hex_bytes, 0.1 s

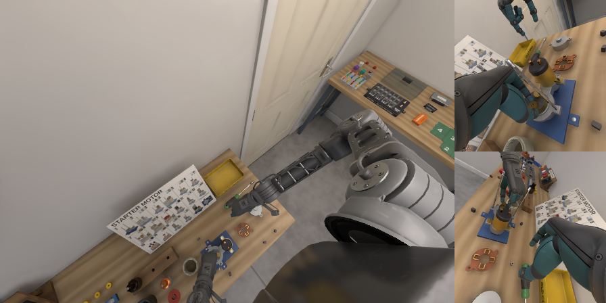R 61 854 98, 0 100 0, -93 0 -36, 36, tips 15 12 125, 15 81 126, 6 44 74, -10 40 66. L -64 927 -99, 0 100 5, -11 5 -99, 9, tips 15 -28 125, 16 -60 126, 7 -45 62, -10 -43 56. Base. Camera 1027, 0 90 43, 100 0 0

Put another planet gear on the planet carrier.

800800800800800800A20800800800800800800800800800800800800800800800800800800DCA80081B8017FB7E7801800800800800800800800800800
